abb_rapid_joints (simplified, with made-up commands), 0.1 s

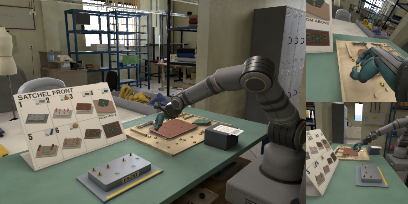R joints -82 37 -70 111 26 15 57, 549 155 76, 33 33 -88, 75 -66 3, 5, tips 15 27 91, 15 52 91, 6 36 62. Torso joints 497. Base. Camera -163 855 450, 70 -68 -24, -70 -72 -1
MoveAbsJ [-81.7,36.8,-69.8,111.2,25.9,15.2,57.3], v10, fine, tool0;
g_MoveTo 4.6;
Set_thumb [14.9,26.8,90.6];
Set_index [15.2,51.8,91.3];
Set_middle [5.5,36.3,61.9];
Set_torso [496.5];
Set_base [0.0,0.0,0.0];

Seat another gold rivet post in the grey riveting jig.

MoveAbsJ [-73.2,37.5,-69.2,109.2,25.8,17.2,56.1], v400, fine, tool0;
g_MoveTo 4.8;
Set_thumb [14.9,26.6,90.6];
Set_index [15.0,51.4,91.2];
Set_middle [5.5,36.3,62.1];
Set_base [0.1,-0.1,0.0];
